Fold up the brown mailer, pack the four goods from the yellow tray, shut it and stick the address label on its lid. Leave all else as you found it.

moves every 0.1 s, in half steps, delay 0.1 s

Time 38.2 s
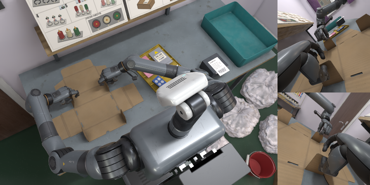C563 R458778406459590483413456476007t519532604i526567609m506544575r487540567e579733390 L420782384537590523431543442010t519471606i526433609m506456575r487460566e431730291

R459516478t499495504 L532534517t499504503
R463528480t499495504 L523538513t499503502
R469536485t499496503 L513538509
R479536488t499496502 L507532504t499502500
R487536491t499497501 L505524503
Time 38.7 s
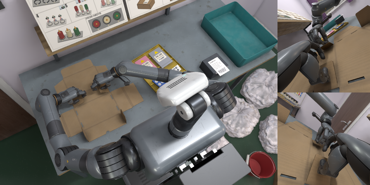C563 R449786402459590483413456476014t518526609i526567609m506544575r487540567e570735387 L426791387537590523431544442014t518475609i526433609m506456575r487460566e434733295

R492532494t499498500 L504518501
R496524499 Lt499501500
R496516502 Lt499501500
R498514503t500500499
hold
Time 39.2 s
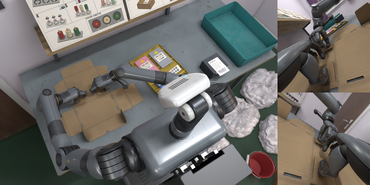C563 R448789401459590484413456476015t517524608i526567609m506544575r487540567e567736385 L426791387535591523430542442014t517475608i526433609m506456575r487460566e435733295

hold
R498494503499500497500t499500500 L501496503499500497500
R499472504502500494500 L499476502497500501500t499500500
R507454507502500494500 L492456497497500505500t500499500
R519444508503500492500 L485444490496500507500
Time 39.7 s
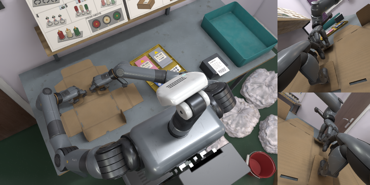C563 R449785402463592485411461476015t517525608i526567609m506544575r487540567e570734388 L425786388533592521429539441014t516475608i526433609m506456575r487460566e433733292

R528446512504498491500t500501500 L473444482493500507500t501499500e475474483
R534452510503498488500t500497500i500503500 L459450478493500507500e472468484
R521460476507492483500t501491502i501508500 L444462472492500509500
R504464436512484479500t501489504i501514505 L435472464491502511500
R496470418514482478500t500484511i501517512 L439494443488508507500
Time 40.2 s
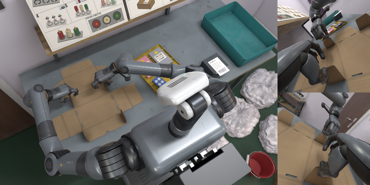C563 R455772397477597489408475469025t517518609i526575610m506544575r487540567e574729394 L413775381525596514426528439013t517475608i526433609m506456575r487460566e426725288

R495478420514482478500t499483514i501517515 L444516425486516503500
R497490436512486482500t500485511i501510510 L449526421484518502500
R496504452508490488500i500505504 L451528422483518503500
R497516465504494491500i500502501 L451528422483518503500
R498524474502496494500 L454528421483518503500
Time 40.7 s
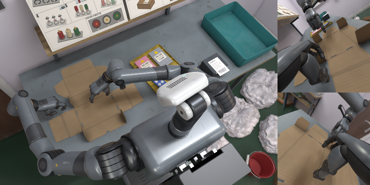C563 R455771382493600497410492457053t517499623i528592625m506544575r487540567e568727394 L399781359524597497417519448013t517475608i526433609m506456575r487460566e423720288

R498528477502498497500t500499500 L460532419485516504500
R498530477502498497500 L470536418489512505500
R498528477502498494500 L485538428492506504500
R498528477 L495538442495502504500
R497528479502498497500 L499534468498500503500
